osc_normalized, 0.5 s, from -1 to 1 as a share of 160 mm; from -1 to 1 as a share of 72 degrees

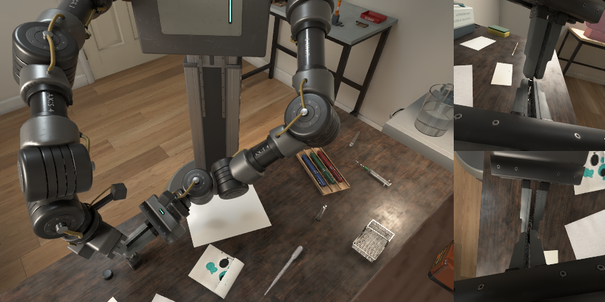R 630 -130 104, -19 17 -97, 45 89 8, 5. L 619 -119 77, 68 -69 -26, -71 -70 0, 7. Base. Camera 924 124 707, -70 -5 -71, -7 100 0

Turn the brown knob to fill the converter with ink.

[0.005, -0.002, 0.001, 0.015, -0.009, 0.079, 0.77, 0.000, 0.000, 0.000, 0.000, 0.000, 0.000, 1.00, 0.000, 0.000, 0.000]
